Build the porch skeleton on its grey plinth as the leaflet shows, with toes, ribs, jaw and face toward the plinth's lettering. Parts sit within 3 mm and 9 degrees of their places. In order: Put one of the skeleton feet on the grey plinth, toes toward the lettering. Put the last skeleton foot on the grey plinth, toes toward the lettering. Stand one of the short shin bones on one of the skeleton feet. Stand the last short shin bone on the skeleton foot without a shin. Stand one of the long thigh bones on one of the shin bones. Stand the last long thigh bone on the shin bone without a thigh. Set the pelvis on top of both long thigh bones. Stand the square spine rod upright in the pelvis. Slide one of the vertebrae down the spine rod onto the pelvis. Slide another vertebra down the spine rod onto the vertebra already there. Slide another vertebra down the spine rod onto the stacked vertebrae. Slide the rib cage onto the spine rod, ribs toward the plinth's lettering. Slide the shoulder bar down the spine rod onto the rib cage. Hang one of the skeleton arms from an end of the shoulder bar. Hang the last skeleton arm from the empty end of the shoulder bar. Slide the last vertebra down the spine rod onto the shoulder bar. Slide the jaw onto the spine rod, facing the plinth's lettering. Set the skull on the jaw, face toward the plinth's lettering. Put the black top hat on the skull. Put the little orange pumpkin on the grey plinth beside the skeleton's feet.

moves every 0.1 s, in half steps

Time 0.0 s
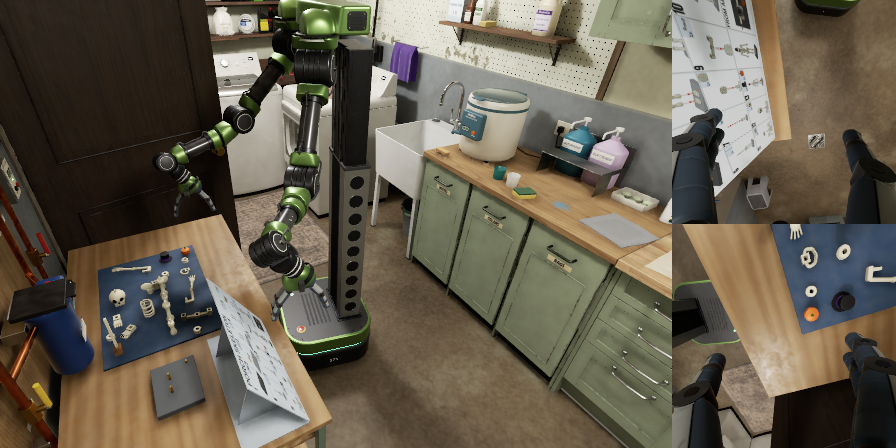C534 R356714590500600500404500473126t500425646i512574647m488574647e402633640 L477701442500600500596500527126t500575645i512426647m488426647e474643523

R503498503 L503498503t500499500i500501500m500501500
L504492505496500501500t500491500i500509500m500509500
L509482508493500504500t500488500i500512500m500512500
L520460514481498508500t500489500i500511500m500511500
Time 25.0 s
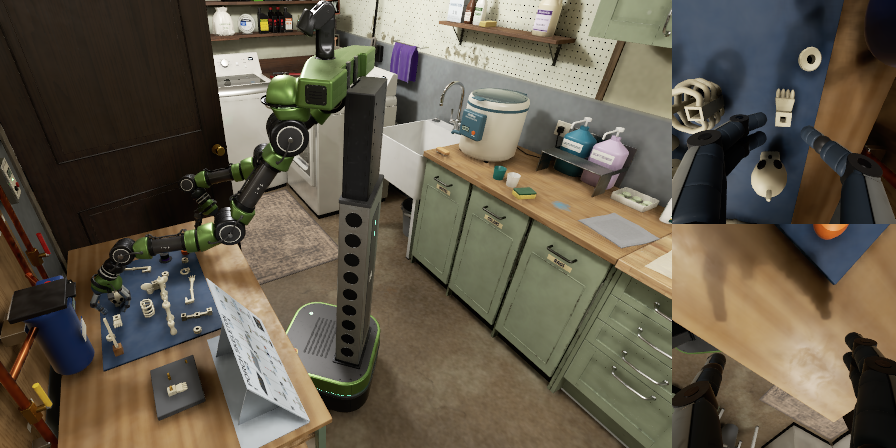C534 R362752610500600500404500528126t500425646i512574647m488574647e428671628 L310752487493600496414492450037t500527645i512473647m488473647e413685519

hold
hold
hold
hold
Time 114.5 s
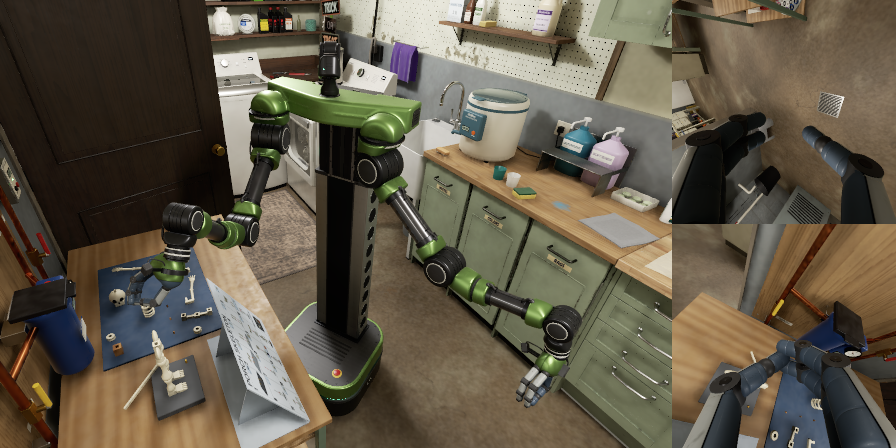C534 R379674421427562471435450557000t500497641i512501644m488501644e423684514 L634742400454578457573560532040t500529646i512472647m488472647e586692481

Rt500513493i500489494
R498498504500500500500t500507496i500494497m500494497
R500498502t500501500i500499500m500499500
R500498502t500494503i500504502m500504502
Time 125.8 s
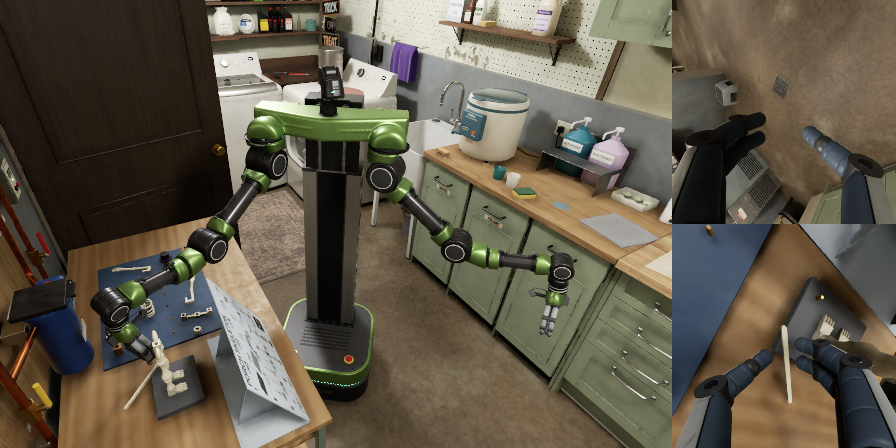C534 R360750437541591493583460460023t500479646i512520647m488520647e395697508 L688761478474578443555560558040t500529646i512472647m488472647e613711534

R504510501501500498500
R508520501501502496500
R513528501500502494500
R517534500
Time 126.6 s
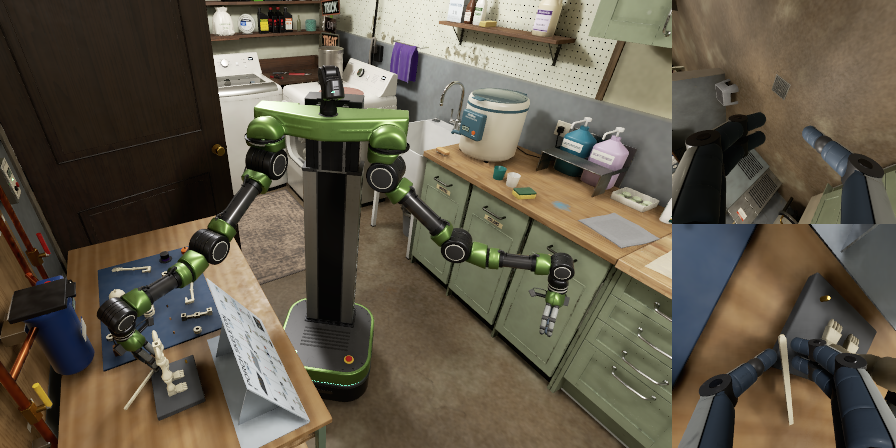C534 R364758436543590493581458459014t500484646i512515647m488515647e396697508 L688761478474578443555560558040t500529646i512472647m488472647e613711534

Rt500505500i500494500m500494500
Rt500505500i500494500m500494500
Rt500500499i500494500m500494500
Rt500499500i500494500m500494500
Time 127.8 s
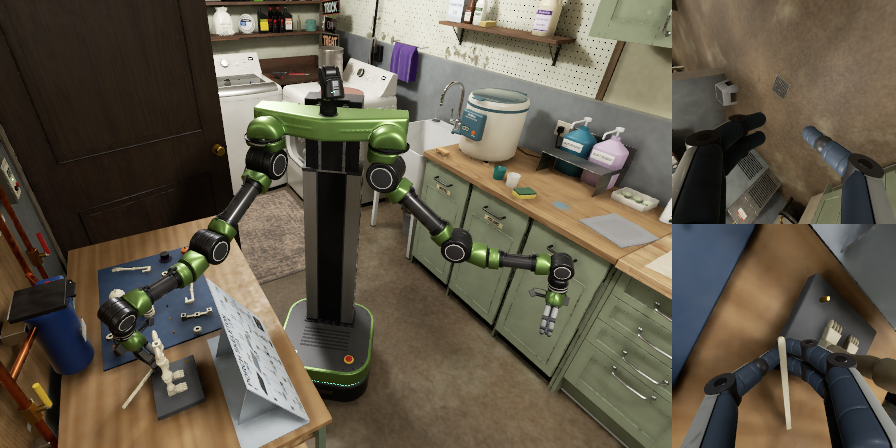C534 R364758436543590493581458459002t500489645i512508646m488507647e396698508 L688761478474578443555560558040t500529646i512472647m488472647e613711534

R499464502
R499456502
R499456504
R499464504
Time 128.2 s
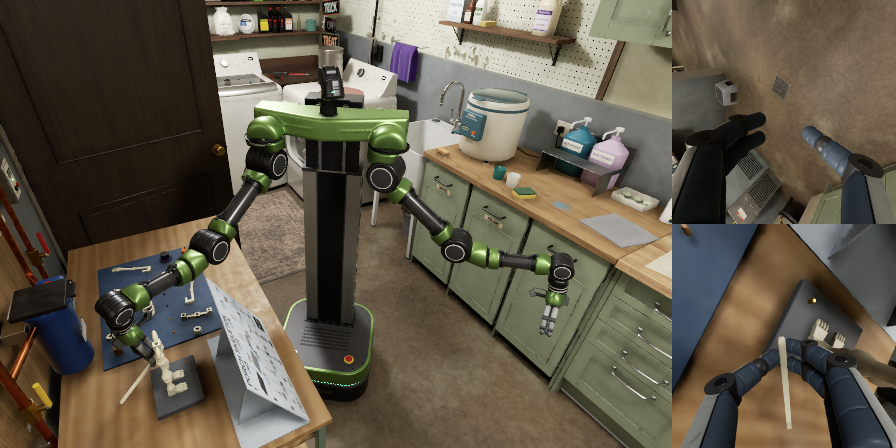C534 R364751436543590493581458459002t500489645i512508646m488507647e396698508 L688761478474578443555560558040t500529646i512472647m488472647e613711534

R499472504
hold
hold
hold
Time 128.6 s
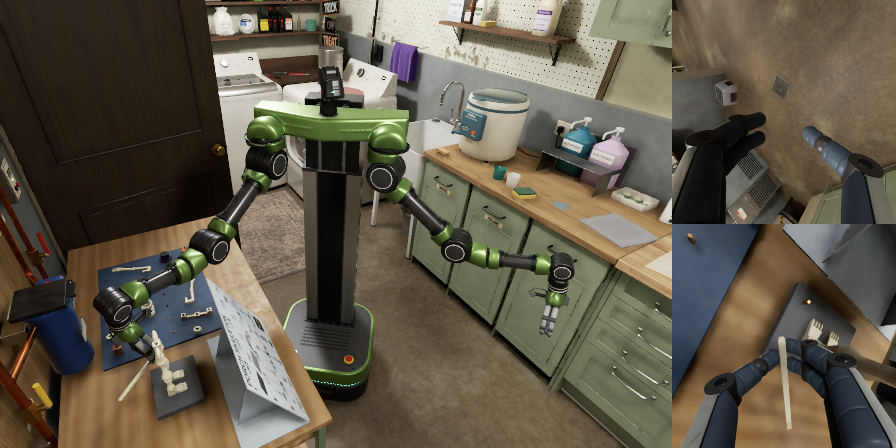C534 R364748436543590493581458459002t500489645i512508646m488507647e396697508 L688761478474578443555560558040t500529646i512472647m488472647e613711534

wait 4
R501500503
hold
hold
hold
R499496504495500502500
R500494506487502506500
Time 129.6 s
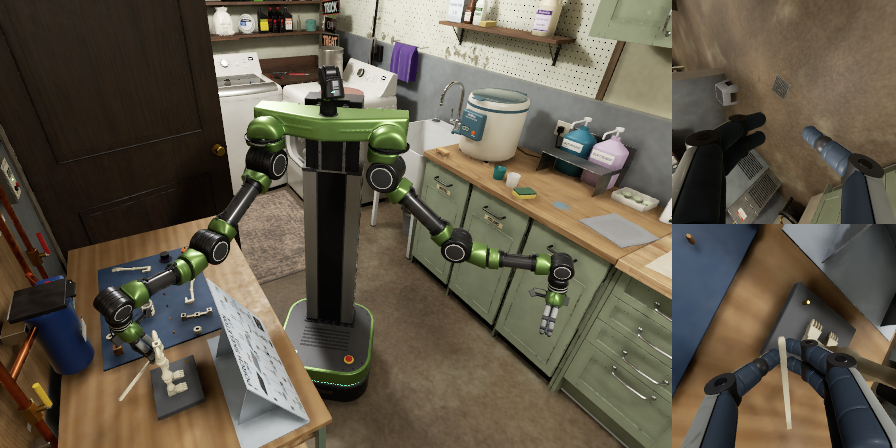C534 R364748436543590492581458459002t500489645i512508646m488507647e397698508 L688761478474578443555560558040t500529646i512472647m488472647e613711534

R504490512473502513500
R507484520460502519500
R513464533449508521500i500488495m500487494
R521444545439514519500t500517492i500487494m500486493
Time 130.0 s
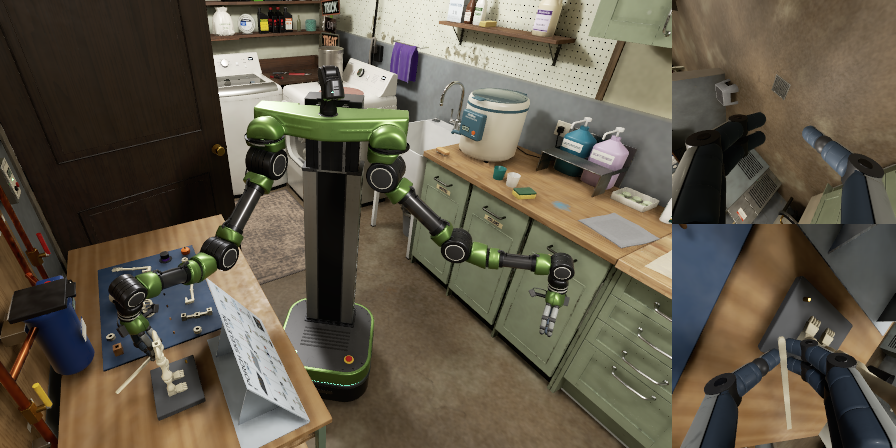C534 R365746438534590474584458466002t500489645i512508646m488507647e401714518 L688761478474578443555560558040t500529646i512472647m488472647e613711534

R527418551429526507500t500519491i500485493m500484492
R536394552421536489500t500519490i500485492
R538376547417544466500m500484492
R537370538420548448500
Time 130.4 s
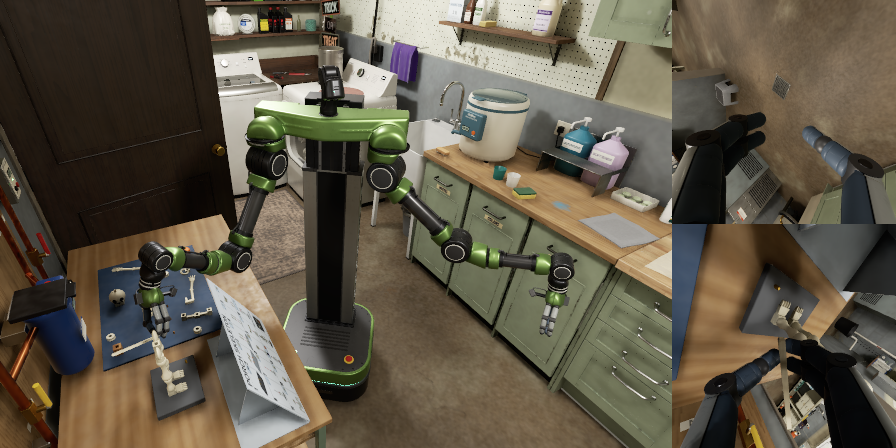C534 R370730444526570434578444471001t500489645i512508646m488507646e408730536 L688761478474578443555561558040t500529646i512472647m488472647e613711534

R536370524426546431500
R533372515435542417500
R530376505446536406500
R527382497456530397500
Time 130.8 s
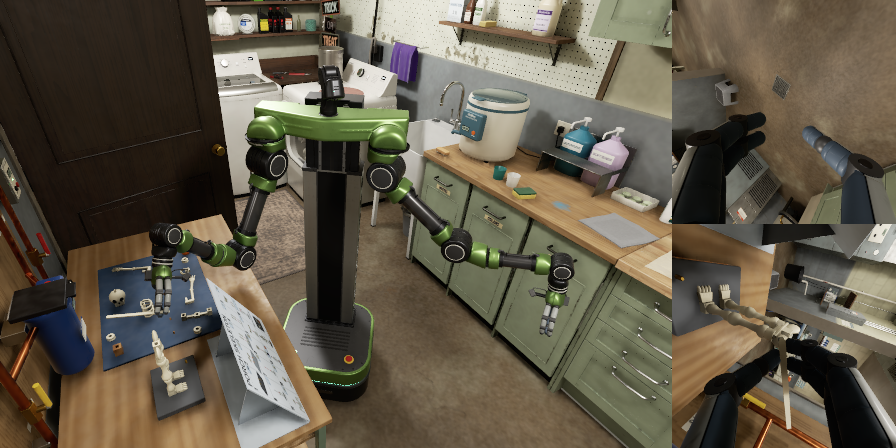C534 R376708446526527407540410485001t500489644i512508646m488507646e409735545 L688761478474578443555561558040t500529646i512472647m488472647e613711534

R523388492466522393500
R521392485477514388500
R517398479490506387500
R515404472501498387500
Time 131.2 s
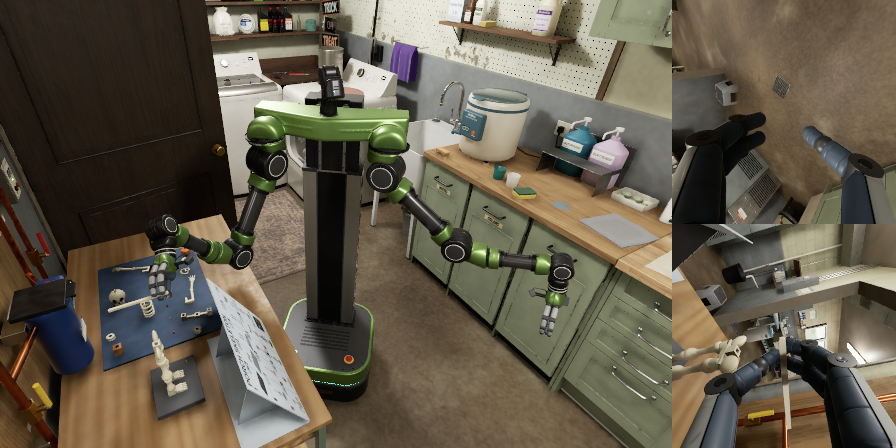C534 R381689444522497402478402498001t500489644i512508646m488507646e405733544 L688761478474578443555561558040t500529646i512472647m488472647e613711534

R513412466511492388500
R508420462521486390500
R504432456530480394500
R500444451540476397500
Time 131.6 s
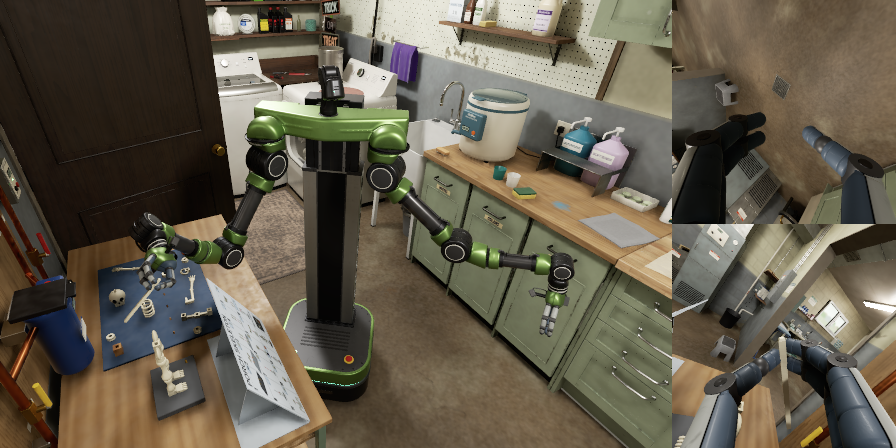C534 R382675437524492403425435487001t500489644i512508646m488507646e398726537 L688761478474578443555560558040t500529646i512472647m488472647e613711534

R494468442546474404500
R487498433548474414500
R484524436543480433500
R483540449533488455500
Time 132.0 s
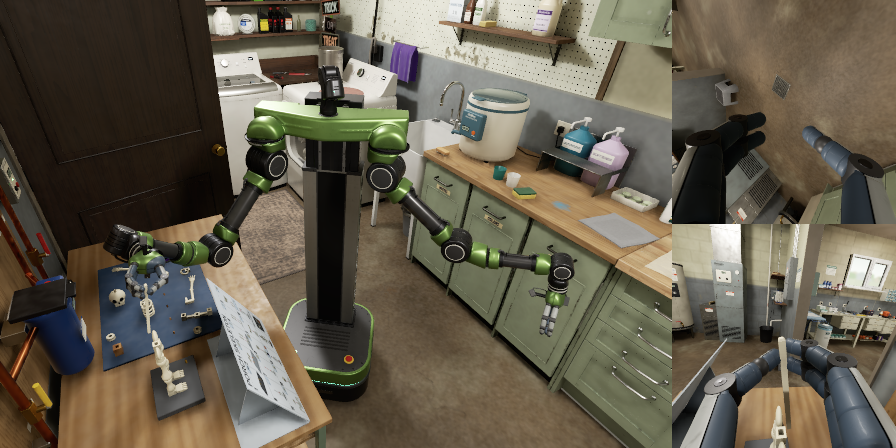C534 R381673426536503407408485464001t500489644i512508646m488507646e392716527 L688761478474578443555560558040t500529646i512472647m488472647e613711534

R488538470518494475500t500512495i500489495m500488494
R492524486
hold
hold
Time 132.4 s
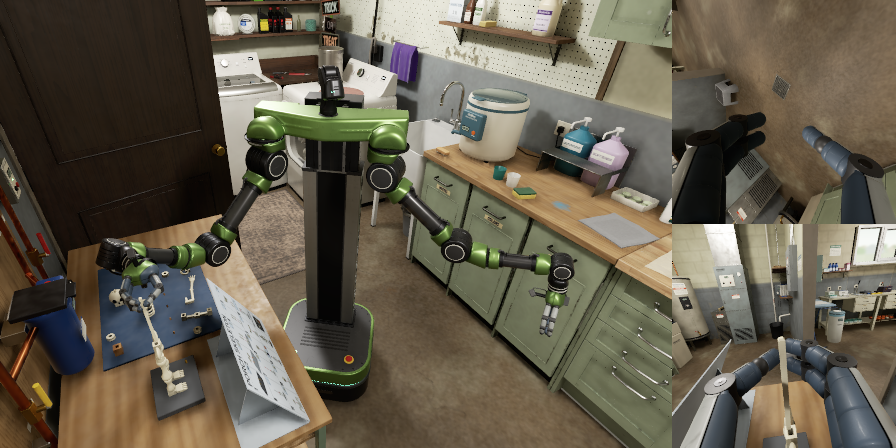C534 R380678422539506408408498461002t500489645i512508646m488507646e391714526 L688761478474578443555560558040t500529646i512472647m488472647e613711534

hold
hold
R497502501502502501500
R497506501
R496508500501502503500
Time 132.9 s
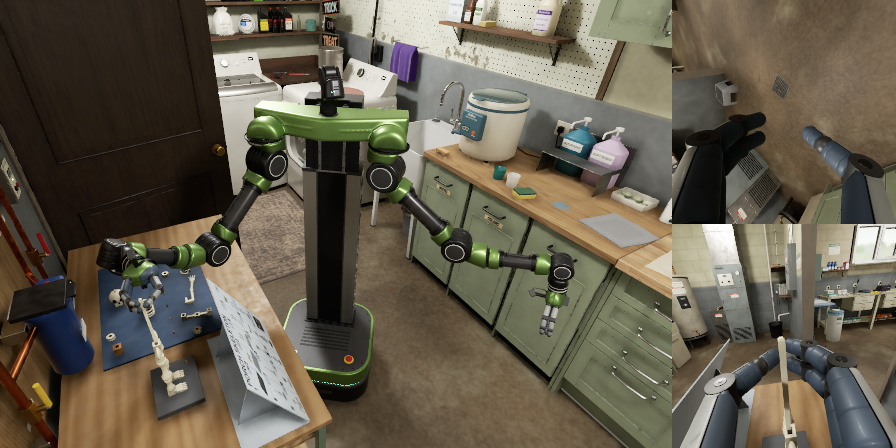C534 R380679422538507408408498461002t500489645i512508646m488507646e391714526 L688761478474578443555560558040t500529646i512472647m488472647e613711534

R497510501
R497508501
R499508502
R499508504
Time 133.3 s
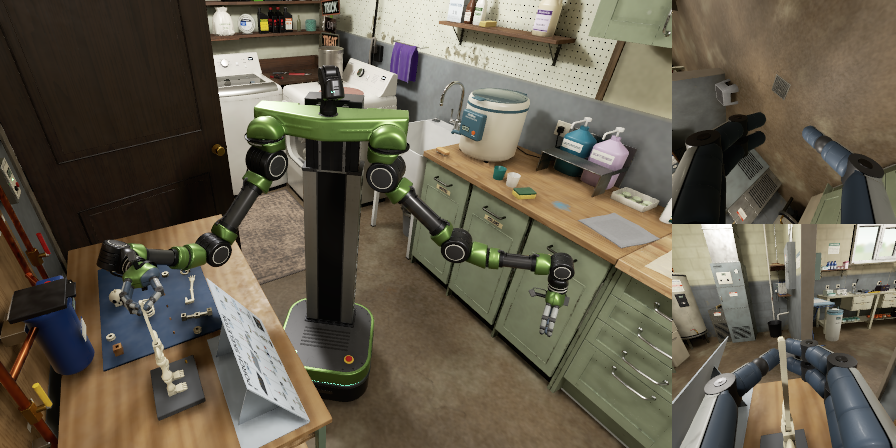C534 R380681422538508408408497462002t500489645i512508646m488507646e392715526 L688761478474578443555560558040t500529646i512472647m488472647e613711534

R499508504
R497510503
R497510503
R497512501
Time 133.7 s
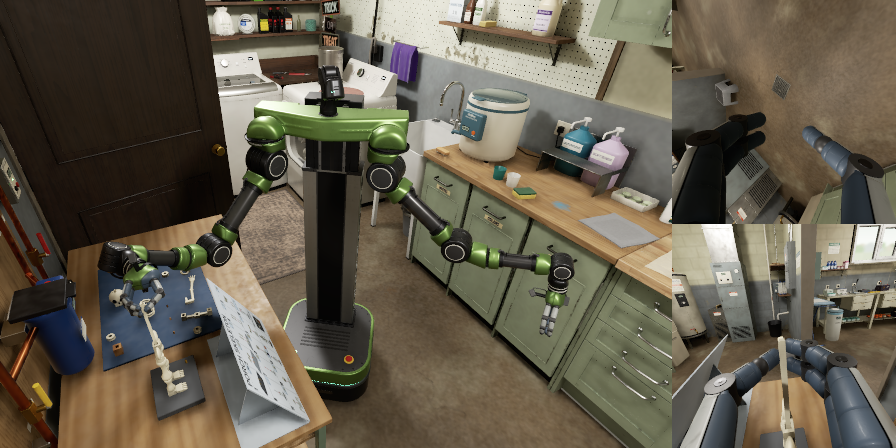C534 R380683422538508408408497462002t500489645i512508646m488507646e392715526 L688761478474578443555560558040t500529646i512472647m488472647e613711534

R499514502
R499514502
R499514504
R499512504
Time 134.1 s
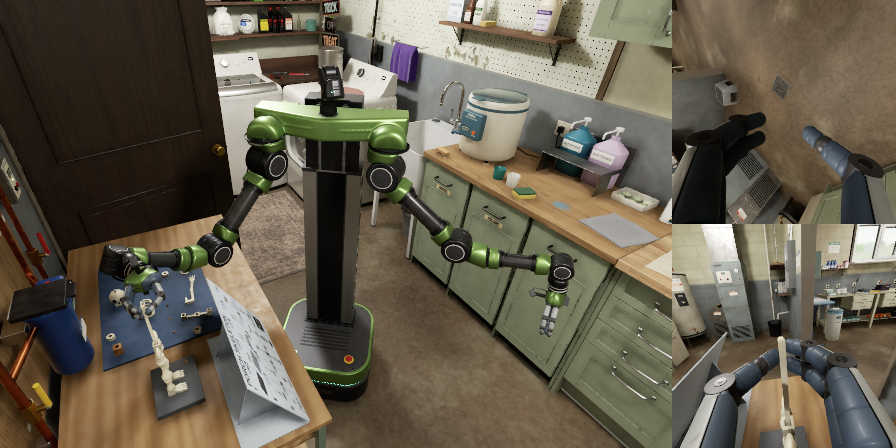C534 R380685422538508408408497462002t500489645i512508646m488507646e392716527 L688761478474578443555560558040t500529646i512472647m488472647e613711534

hold
hold
Rt500515493i500488494m500487493
Rt500517492i500486494m500485493
Rt500519491i500485493m500483492
hold
R497500501500500500500
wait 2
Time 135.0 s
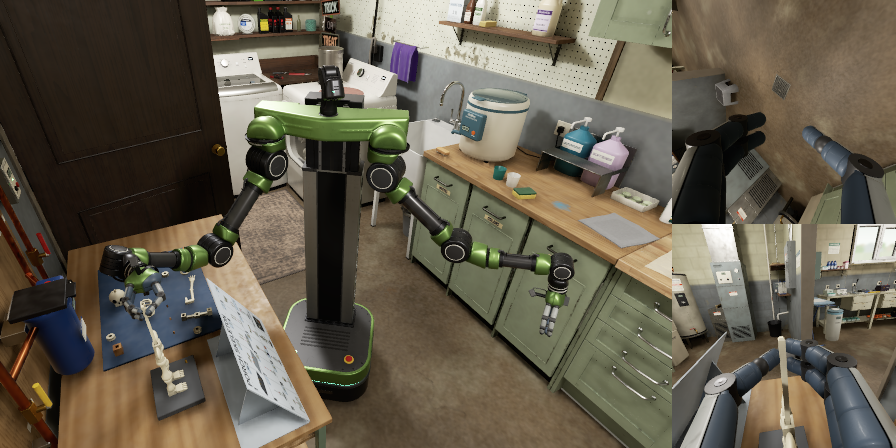C534 R380685422538507408408497462001t500489645i512508646m488507646e393716527 L688761478474578443555560558040t500529646i512472647m488472647e613711534

R499500504
R499500504
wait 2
R497500501
Rt500514494i500489495m500488494
Rt500504499i500497499m500496499
Rt500499500i500501500m500501500
Rt500498500i500502500m500502500
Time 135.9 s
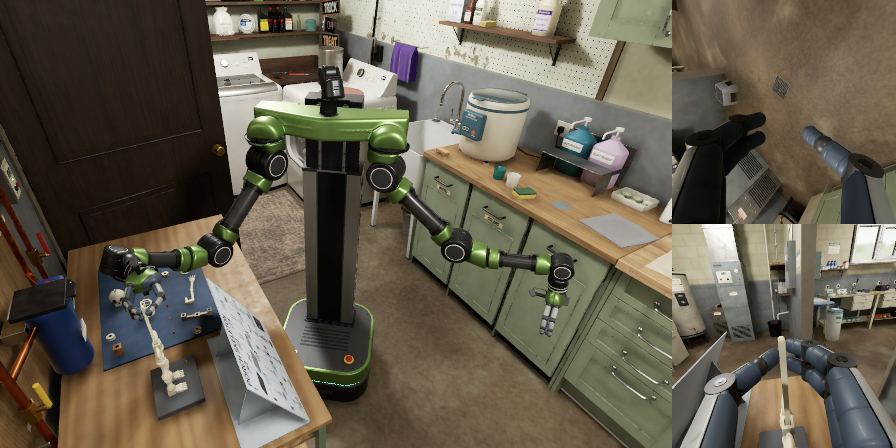C534 R380685422538507408408497462003t500488645i512509646m488508647e392716527 L688761478474578443555560558040t500529646i512472647m488472647e613711534

Rt500497500i500503500m500503500
Rt500496500i500505500m500505500
Rt500492500i500508500m500510500
Rt500495500m500508500
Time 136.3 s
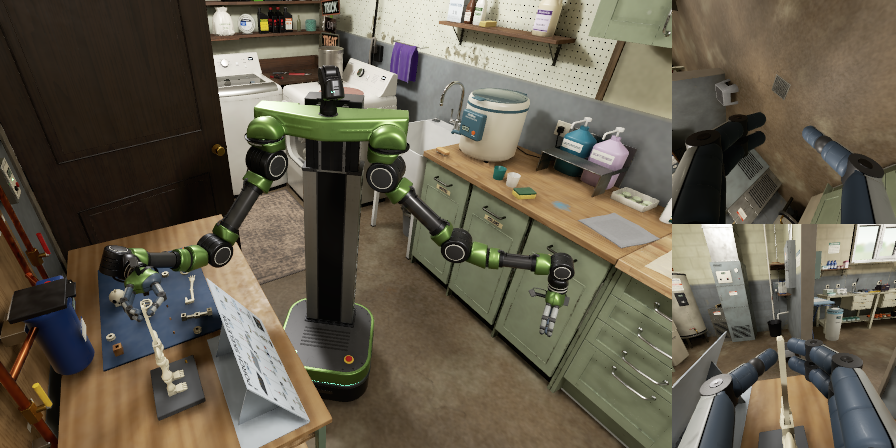C534 R380686422538508408408497462013t500483645i512513646m488513647e392716527 L688761478474578443555560558040t500529646i512472647m488472647e613711534

Ri500505500
hold
R498498506
R494496517
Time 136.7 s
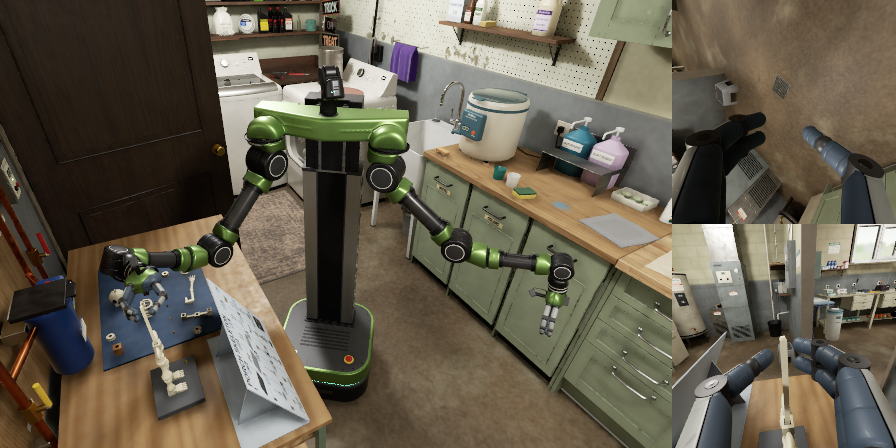C534 R380685422538508408408497462021t500480645i512518646m488518647e392716527 L688761478474578443555560558040t500529646i512472647m488472647e613711534

R487496529
R482494540
R482492540501500498500
R487492529
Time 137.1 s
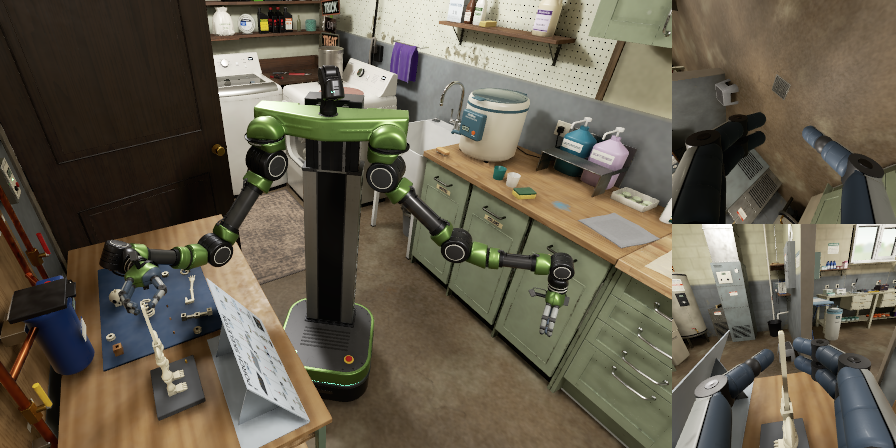C534 R377684428538508408408498462021t500480645i512518646m488518647e392718530 L688761478474578443555561558040t500529646i512472647m488472647e613711534

hold
R497498507500500500500
R499500504
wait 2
R499494502 L499492502
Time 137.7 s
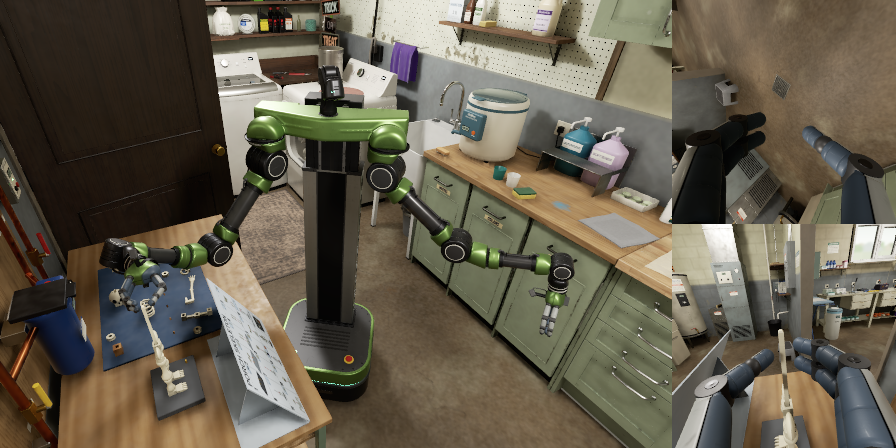C534 R377684429538508408408498462021t500480645i512518646m488518647e391718531 L688761478474578443555560558040t500529646i512472647m488472647e613711534

R499480502e501480498 L499478502e501482498
R499462502e499462497 L499460502e501464498
R499444504e499446497 L499442502e501450498
R499436504e497442497 L499434502e501446498
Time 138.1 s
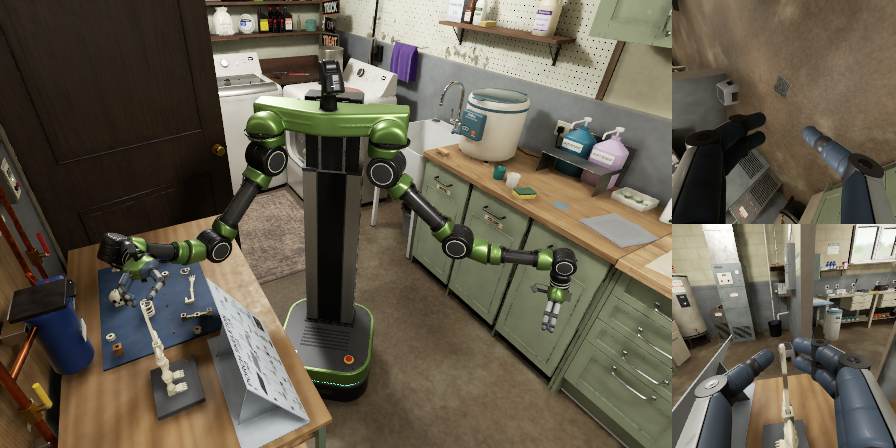C534 R377678429538508408408498462021t500480645i512518646m488518647e391714530 L688755478474578443555560558040t500529646i512472647m488472647e614707534

R497440503e499444497 L497438501e501446498
R497444501e499444497 L497444501e501446498
R497446501e501444498 L497446501e500446500
R499452502e502448501 L499452502e500446500
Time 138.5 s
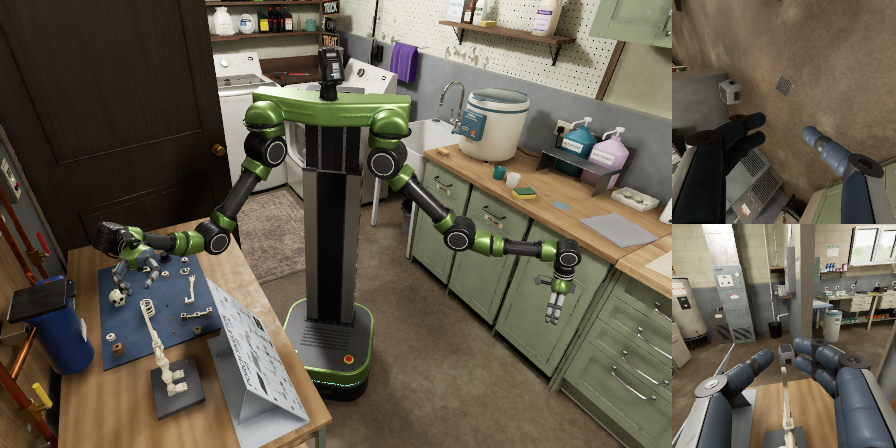C534 R377668428538508408408498462021t500480645i512518646m488518647e391704530 L688745477474578443555560558040t500529646i512472647m488472647e614698534

R499468504e504460501 L499466504e500456500
hold
hold
hold
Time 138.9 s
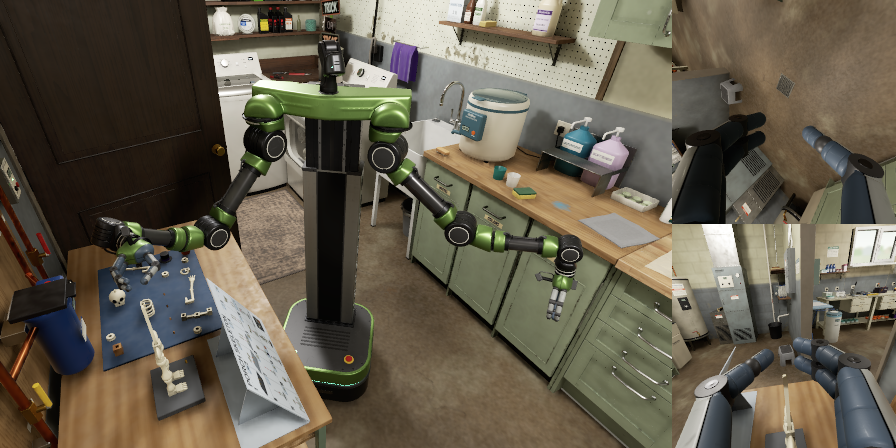C534 R377666429538508408408498462021t500480645i512518646m488518647e391699531 L688743478474578443555561558040t500529646i512472647m488472647e614693534

hold
B500500498
B502501489
B505503473
L498498499 B508506457
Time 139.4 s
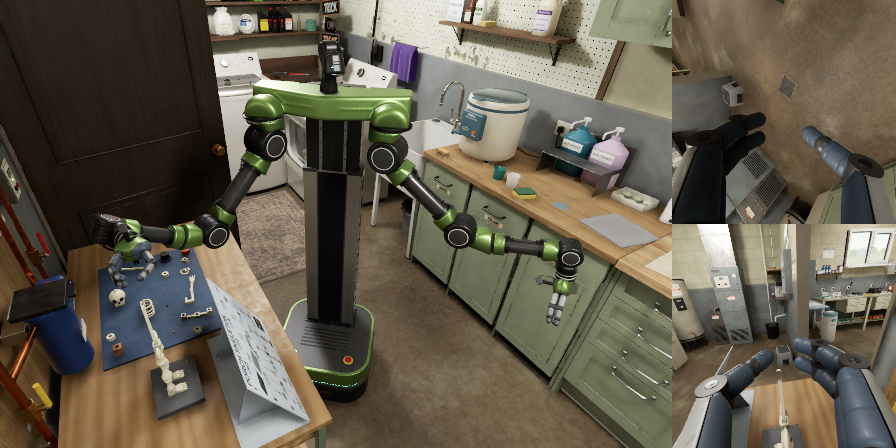C534 R371665433534508406406498466021t500480645i512518646m488518647e390699534 L684742470472578444557561555040t500529646i512472647m488472647e612693528

B510507445
B511508437
B512508433
B512508434
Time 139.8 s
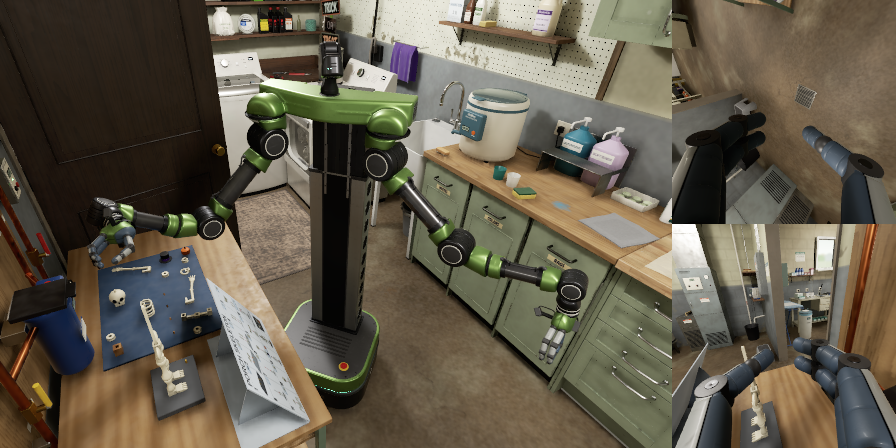C534 R347666452516508402401498483021t500480645i512518646m488518647e383699549 L660743431462578450566561544040t500529646i512472647m488472647e600692502

B511507439
B509506448
B507505461
B504503477
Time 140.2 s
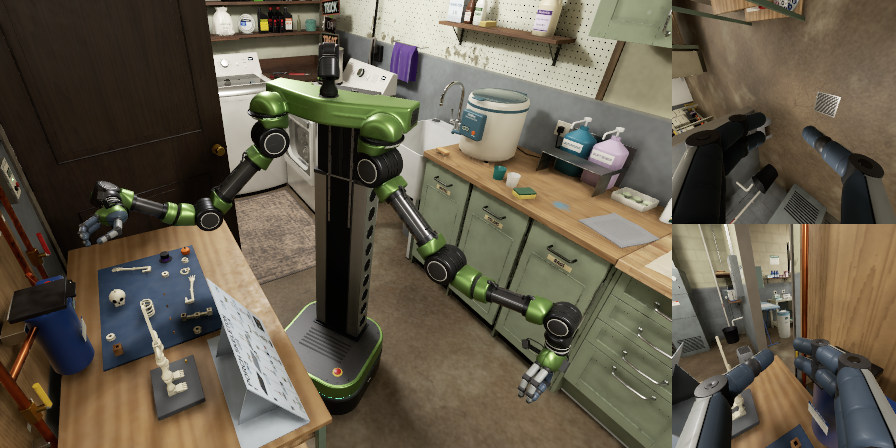C534 R328666473501508400400498499021t500480645i512518646m488518647e380699562 L635743402455578457573560533040t500529646i512472647m488472647e587692482

hold
hold
hold
hold
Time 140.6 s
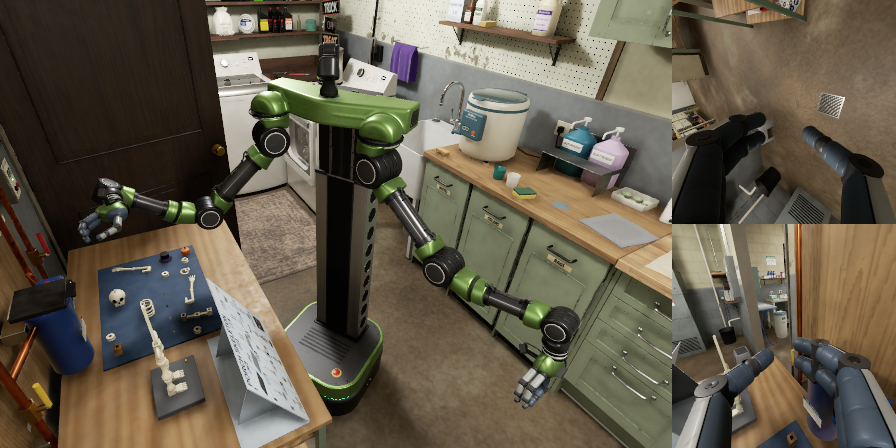C534 R327665475499508400400498501021t500480645i512518646m488518647e380700564 L633742400454578457573561532040t500529646i512472647m488472647e586693481

hold
hold
hold
hold
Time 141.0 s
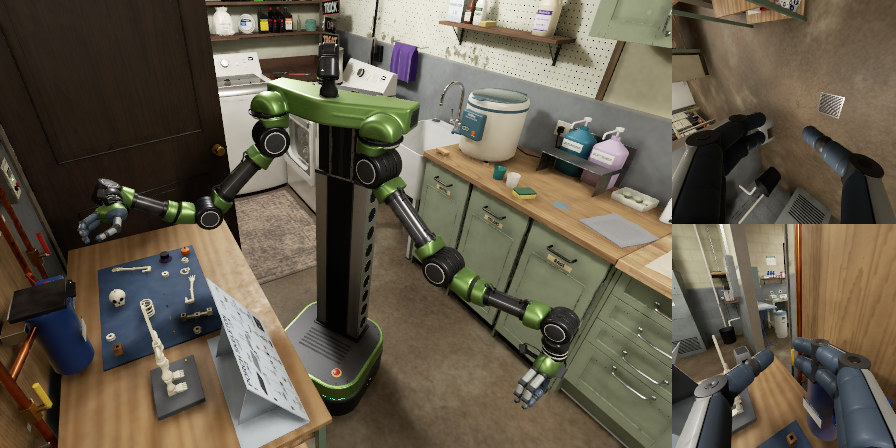C534 R327666475499508400400498501021t500480645i512518646m488518647e380699564 L632743400454578457573560532040t500529646i512472647m488472647e586692481

R508510510500504508500t500497500i500503500m500503500
R514526514503508520500t500493500i500507500m500507500
R522556515507516544500
R528580515510520566500
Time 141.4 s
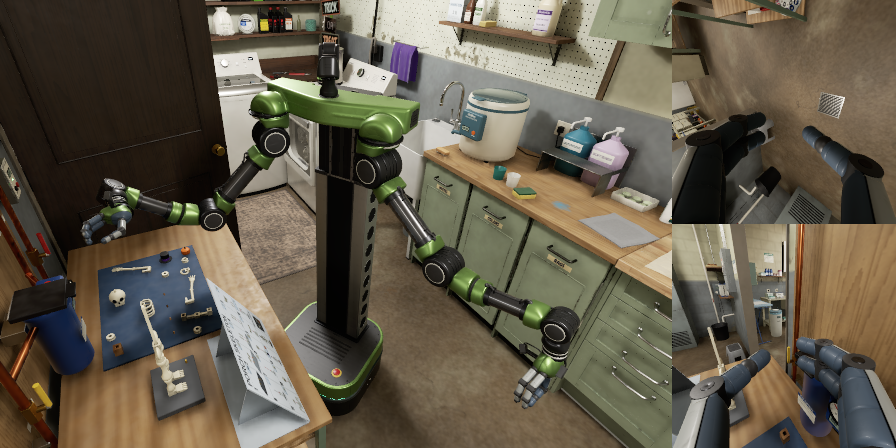C534 R329670476494509401401487505031t500475645i512523646m488523647e383703565 L633743400454578457573560532040t500529646i512472647m488472647e586692481

R530604513516518586500
R528614511523512599500
R526620505529502605500
R522620501535492605500
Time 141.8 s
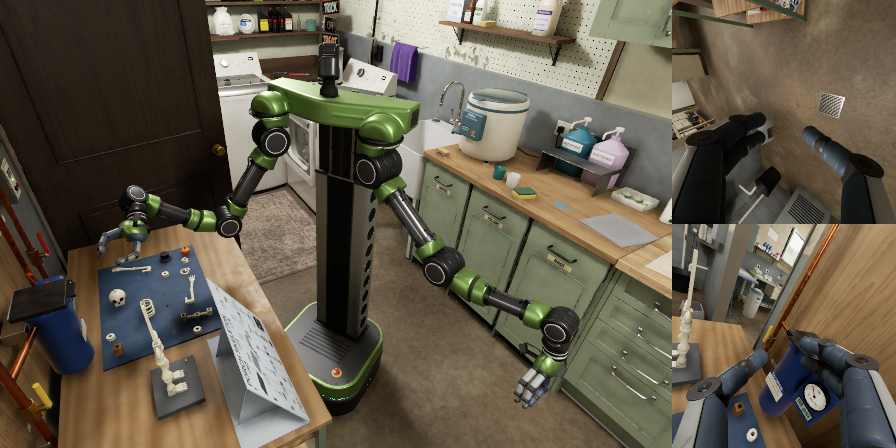C534 R333688477480512403422438508035t500473645i512525646m488525647e396713568 L633743400454578457573560532040t500529646i512472647m488472647e586692481

R516620498541480603500
R510620496547472599500
R504618492553464595500
R496616490557458590500
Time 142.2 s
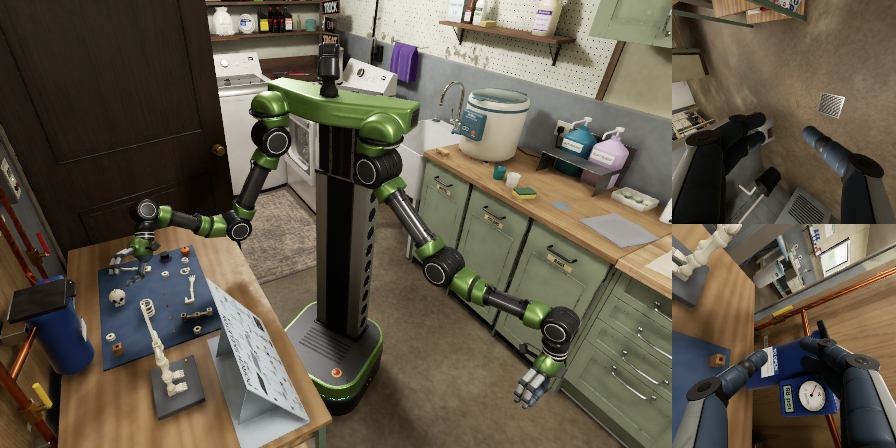C534 R335708476483525405469407481035t500473645i512525646m488525647e404717568 L633743400454578457573560532040t500529646i512472647m488472647e586693481

R488614488560452584500
R480610489562448580500
R470604491566444574500
R460598491570442568500
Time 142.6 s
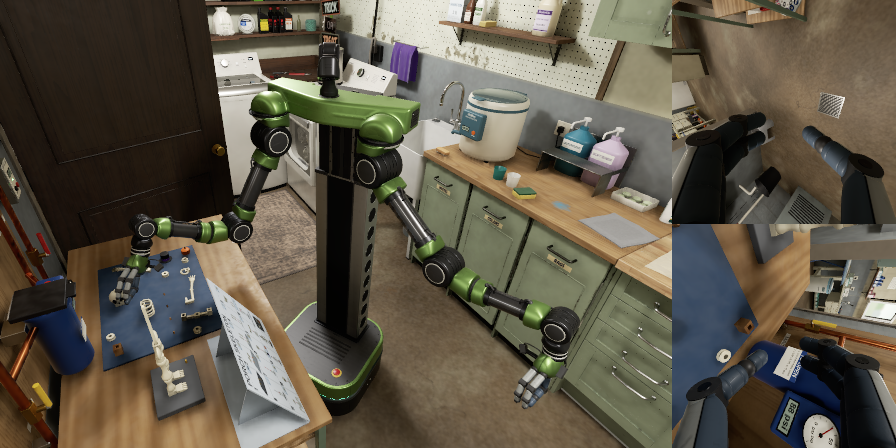C534 R333727474492551414523417449035t500473645i512525646m488525647e404716563 L633743400454578457573560532040t500529646i512472647m488472647e586693481

R448590493574442564500
R440582492574440560500
R432576490572444552500
R430570486567450544500
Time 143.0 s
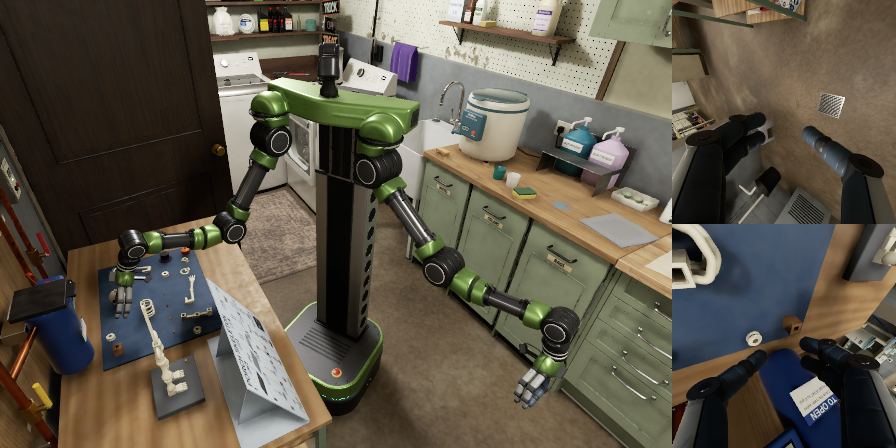C534 R323743473495580440566457438035t500473645i512525646m488525647e400709553 L633743400454578457573560532040t500529646i512472647m488472647e586693481

R439556482553462533500
R453542481537474523500
R472524487
hold
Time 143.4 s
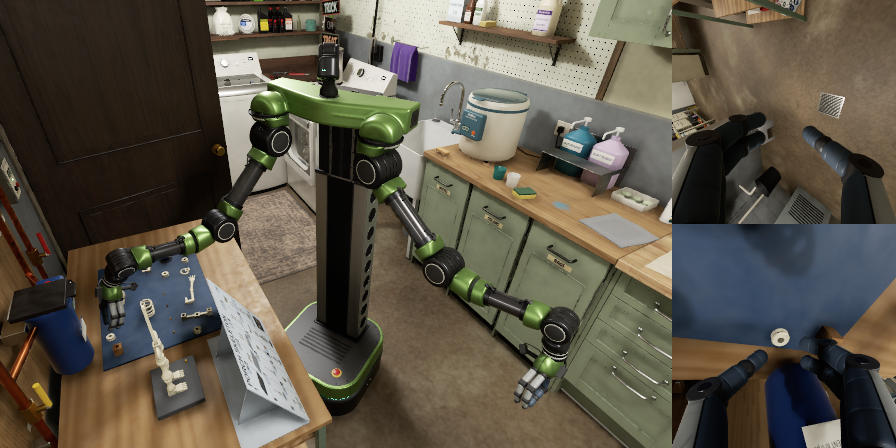C534 R315752470492591460581483444035t500473645i512525646m488525647e395701545 L633743400454578457573560532040t500529646i512472647m488472647e586693481

hold
hold
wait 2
R500500502500500500500
R498502500
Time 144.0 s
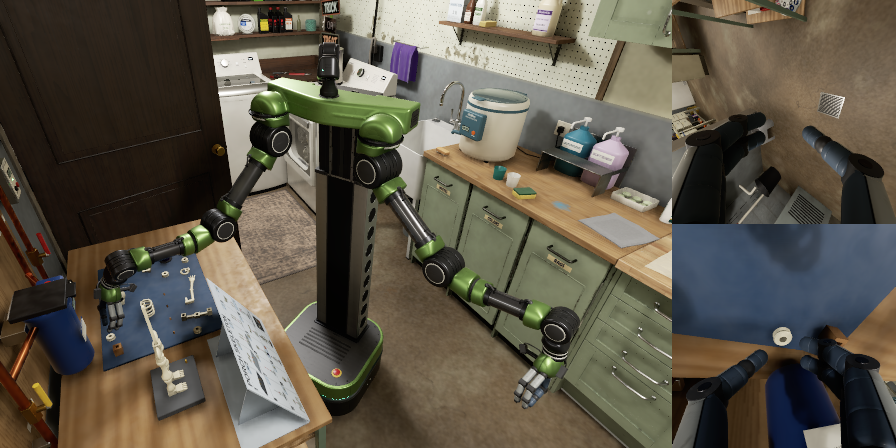C534 R314752470491591461582484444035t500473645i512525646m488525647e394700544 L633743400454578457573560532040t500529646i512472647m488472647e586693481

R498506500
R496516496
R496526492
R496534486
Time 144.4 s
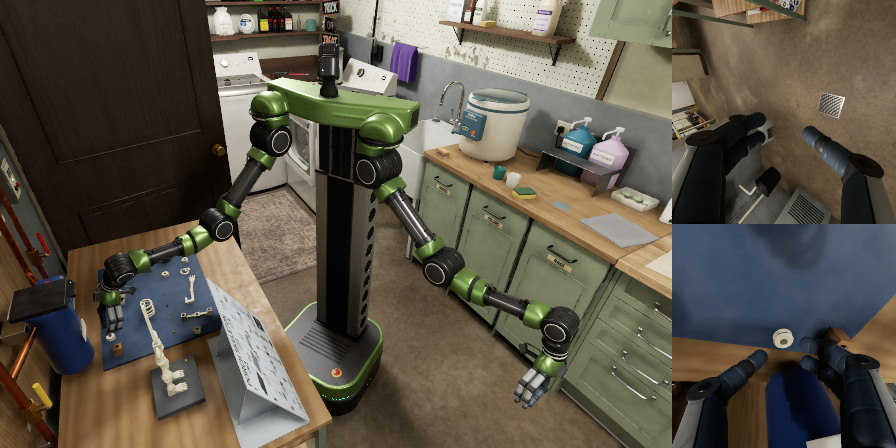C534 R314755469491592461582484444035t500473645i512525646m488525647e394699543 L633743400454578457573560532040t500529646i512472647m488472647e586693481

R496538486
R496534486t500508500i500492500m500491500
R496526490t500512500i500488500m500488500
R498518496t500506500i500495500m500495500
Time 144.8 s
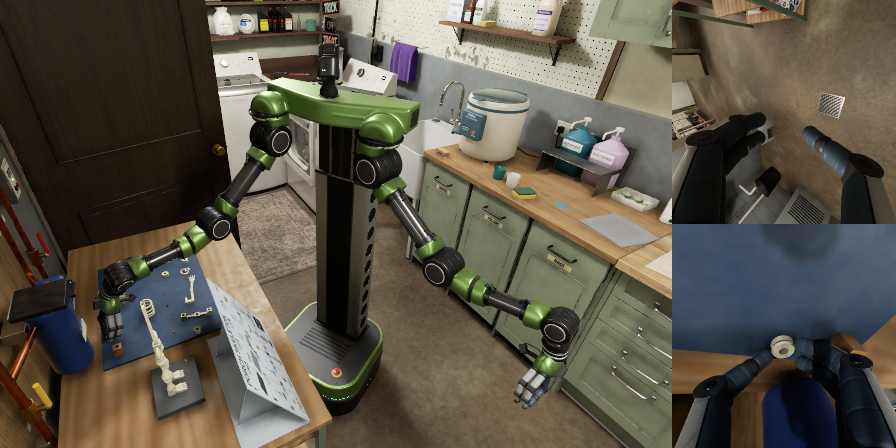C534 R313761466491592461582485445020t500481646i512518647m488518647e392696541 L633743400454578457573560532040t500529646i512472647m488472647e586693481

Rt500504499i500497499m500496499
Rt500506497i500494498m500495498
Rt500509496i500491497m500492497
Rt500509497
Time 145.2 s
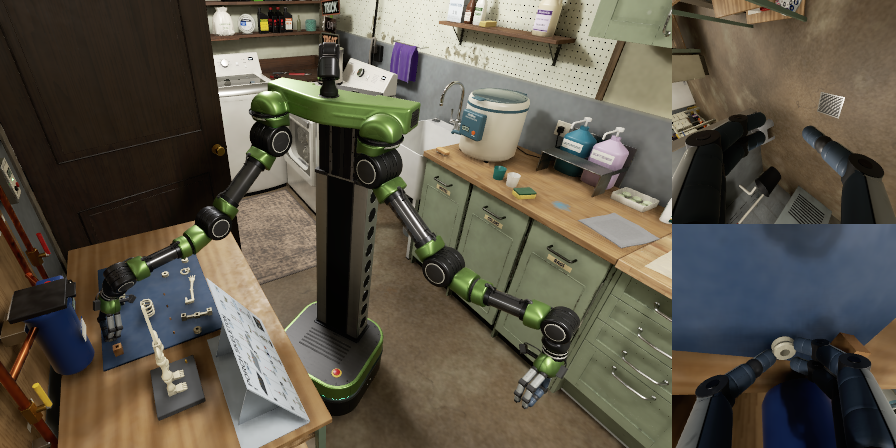C534 R313761466490591461582485444015t500484644i512518646m488512645e392695540 L633743400454578457573560532040t500529646i512472647m488472647e586693481

Ri500491497
R500498502i500490497
R500492502
R500480502
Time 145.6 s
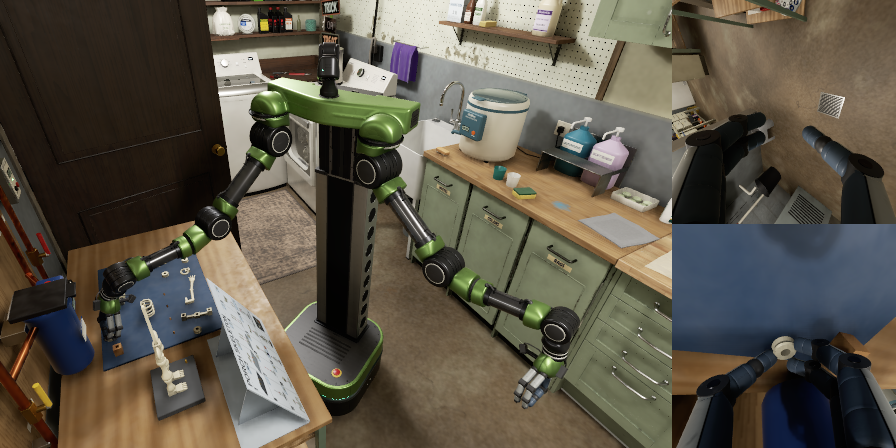C534 R313761466491592461582485444013t500484644i512519646m488510644e391695540 L633743400454578457573560532040t500529646i512472647m488472647e586693481

R500466502t500504499i500492498m500502501
R500462504t500501500i500494498m500504501
R500464504
R500474504
